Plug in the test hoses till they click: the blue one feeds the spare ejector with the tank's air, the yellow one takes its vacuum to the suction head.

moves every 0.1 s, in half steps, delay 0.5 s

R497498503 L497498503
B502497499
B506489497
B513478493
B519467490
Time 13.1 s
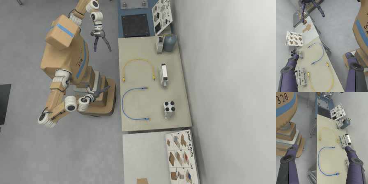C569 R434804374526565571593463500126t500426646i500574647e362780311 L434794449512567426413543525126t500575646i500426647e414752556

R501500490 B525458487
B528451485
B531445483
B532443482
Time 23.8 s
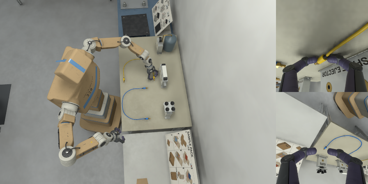C569 R474859298539589523450500586026t500479630i500521631e403772257 L543907442534587463573500569021t500520630i500482631e473817483

Lt500488496i500519489
L496492502t500492498i500514493
L496472502500492500500t500495499i500512494
L492448504500484500500
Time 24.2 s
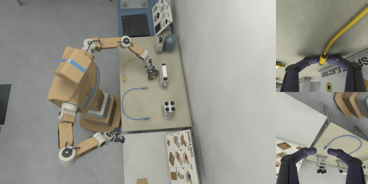C569 R474859298539589523450500586026t500479630i500521631e403772257 L543907442534587464573500569012t500516627i500488628e473817483

L484430507500466500500t500494497
L473428514500452500500t500491497i500515492e483460548
L466446519498442499500t500489495i500518489e486468538
L466472521500440500500t500487494i500520487e492486519
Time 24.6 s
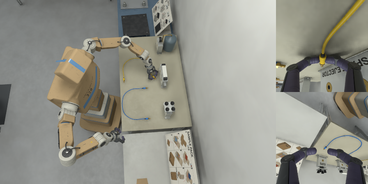C569 R474859298539589523450500586026t500479630i500521631e403772257 L543907442534587464573500569010t500514628i500488630e473817484

L474490522500440500500t500486492i500523484
L488498521500440500500t500485491i500526481
L509506518499448502500t500483489i500528478
L527510515500456503500t500482488i500529476
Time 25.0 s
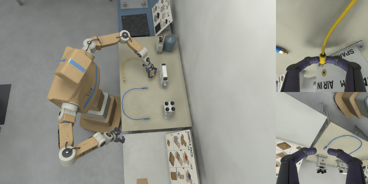C569 R474859298539589523450500586026t500479630i500521631e403772257 L541895444542587472556500583010t500515629i500488630e470810493

R497498500 L534512510502470501500t500484490i500527479
L533508507501482498500i500528478
L519502505501492498500t500483489i500529476
L506498502500496500500
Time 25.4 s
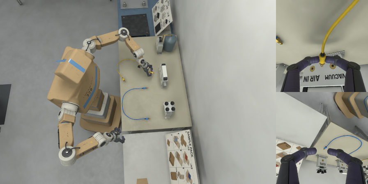C569 R474859298539589523450500586026t500479630i500521631e403772257 L536892449550586492516500599009t500514629i500488630e469809495

L497498500t500486492i500526481
Lt500489494i500521485
L499498502t500493497i500516490
L510498506499498507500
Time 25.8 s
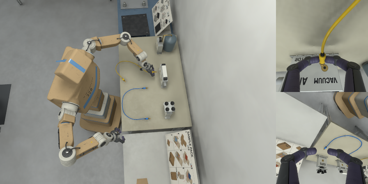C569 R474859298539589523450500586026t500479630i500521631e403772257 L543894452550587504493500600009t500514629i500488630e473811486

L519498508499496517500i500515490
L525496511498494522500t500491495i500517489
L522496508497494519500
L513494506498494512500t500492496i500515490
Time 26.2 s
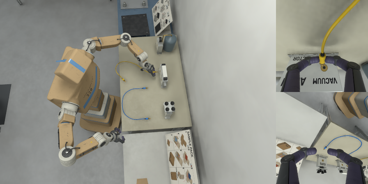C569 R474859298539589523450500586026t500479630i500521631e403772257 L544895452550587505491500600009t500514629i500488630e473812485

hold
hold
L495498503500500500500
L496498502
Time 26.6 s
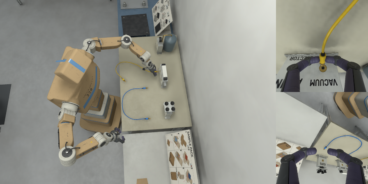C569 R474859298539589523450500586026t500479630i500521631e403772257 L547895453541591505488500599010t500515629i500488630e476811478

hold
hold
L496496502500496503500
L496494502500494503500
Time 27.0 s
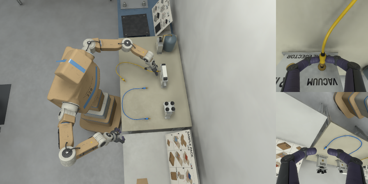C569 R474859298539589523450500586026t500479630i500521631e402772257 L549895454536593505486500599010t500515629i500488630e477810472

L503494500500496503500
L509496502
L512498502
L513500503500498500500
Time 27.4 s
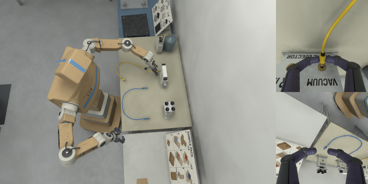C569 R474859298539589523450500586026t500479630i500521631e403772257 L549895454536593505486500599010t500515629i500488630e477811471

L516502506t500490495i500518488e496516424
L520496504500500497500t500488493i500520486e493518442
L527490505501500496500t500485492i500522486e493516468
L525492505500500497500t500484490i500524483e494514485
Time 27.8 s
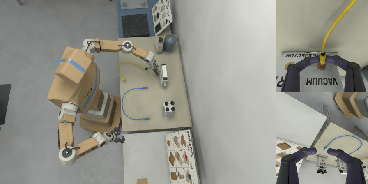C569 R474859298539589523450500586026t500479630i500521631e403772257 L551895454533594506483500599010t500515629i500488630e478811465

L515494507t500482489i500526481
Lt500481488i500527480
Lt500482489
hold
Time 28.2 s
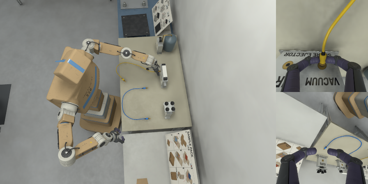C569 R473859298539589523450500586026t500479630i500521631e403772257 L553895454533594506483500599010t500515628i500489629e477813453

L512492505
hold
hold
L505496507
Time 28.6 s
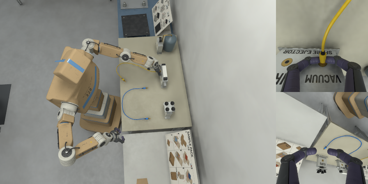C569 R473859298539589523450500586026t500479630i500521631e403772257 L555895454533594506483500599009t500514628i500489628e477815451

L496494505e509478518
L492494504e509474526
L490494502502500501500e503480521
hold
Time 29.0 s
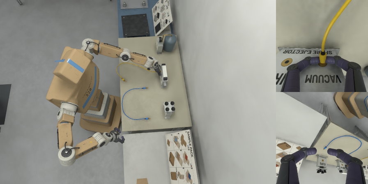C569 R473859298539589523450500586026t500479630i500521631e403772257 L555895454533594506483500599009t500514628i500489628e477816451

hold
hold
hold
L490494502
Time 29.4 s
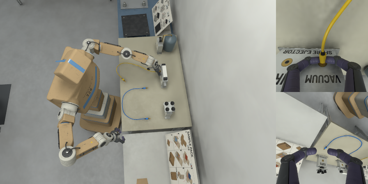C569 R474859298539589523450500586026t500479630i500521631e403772257 L555895454534594506483500599009t500514628i500489628e478813454

hold
hold
hold
L493496502t500486491i500522485
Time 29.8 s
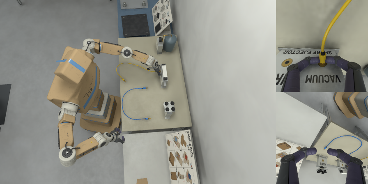C569 R474859298539589523450500586026t500479630i500521631e403772257 L555895454534594506483499599009t500514628i500489629e478811455

L496496502t500495497i500509496
Lt500501500i500500501
L495496503t500503500i500497500
L486488504t500504500i500495500
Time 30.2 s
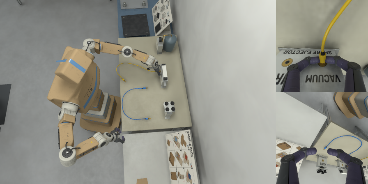C569 R474859298539589523450500586026t500479630i500521631e402772257 L555895454534594506483499599009t500514629i500489629e478810456

L479474503t500506500i500491500
L474454499
L473446498t500502501i500495501
L478452498
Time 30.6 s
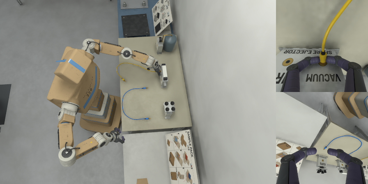C569 R473859298539589523450500586026t500479630i500521631e403772257 L555894454534594506483499599013t500517629i500487630e478812454

L483464499t500499500
L489480501t500499500
hold
hold
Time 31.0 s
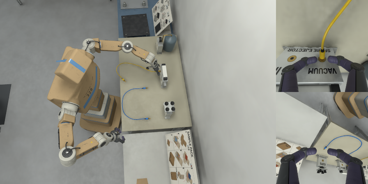C569 R474859298539589523450500586026t500479630i500521631e403772257 L552888454534594507483499599026t500523629i500480630e479805464

hold
hold
hold
L494500501
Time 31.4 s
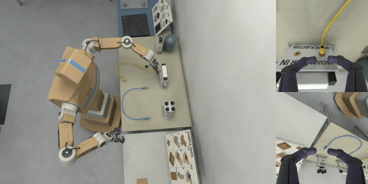C569 R474859298539589523450500586026t500479630i500521631e403772257 L550883453534594507483499599026t500522630i500479631e479799470

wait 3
L484478497498500499500
L469460487500502497500
L446456465499504494500
L427470441501504493500
L417488425502504491500
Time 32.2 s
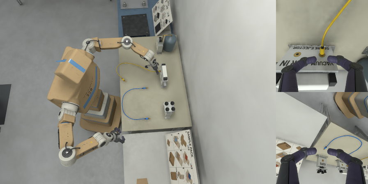C569 R474859298539589523450500586026t500479630i500521631e403772257 L549883453534594507483499599026t500522630i500479631e479799470

L419508419501504493500
L419524416501506493500
L423534417501506493500
L428542421501504493500e511518434
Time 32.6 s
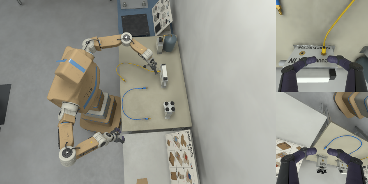C569 R474859298539589523450500586026t500479630i500521631e403772257 L544877450536593506484500599026t500522630i500479631e477795476

L433550424501504493500e510522425
L449554436499506492500
L466554456501504493500
L484548476499502494500
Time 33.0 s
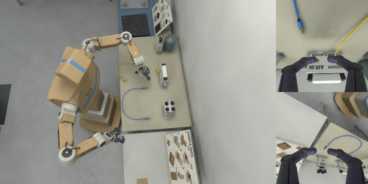C569 R474859298539589523450500586026t500479630i500521631e403772257 L528878433542591505488500599026t500521630i500479631e478796475

L496538489500502497500
L501518498
hold
hold
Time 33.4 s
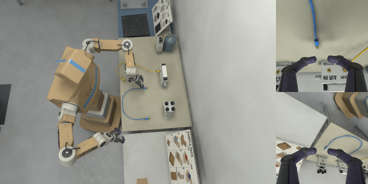C569 R474859298539589523450500586026t500479630i500521631e403772257 L515888418548588504491500600026t500521630i500479631e479802462

hold
hold
hold
L500496503
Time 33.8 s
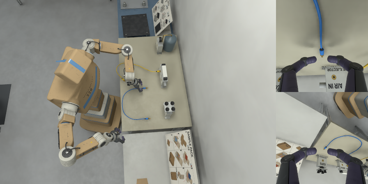C569 R474859298539589523450500586026t500479630i500521631e403772257 L514897414550587504492500600026t500521630i500479631e479808457

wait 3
L505508504
L510520503498500499500
L514530502
L516532503
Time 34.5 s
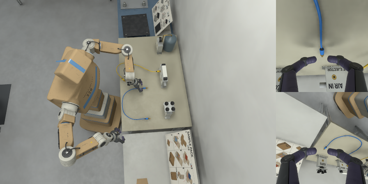C569 R474859298539589523450500586026t500479630i500521631e403772257 L514896414550587504493500600026t500521630i500479631e479808457

L516528503
L513524503t500495500i500505500
L510520503
L506514502i500505500
L502506501t500497500i500505500
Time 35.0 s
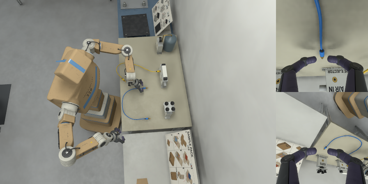C569 R474859298539589523450500586026t500479630i500521631e403772257 L517901414550587504492500600026t500521630i500479631e478811457

Li500505500
Lt500498500i500505500
Lt500498498i500505497
Lt500491494i500516490
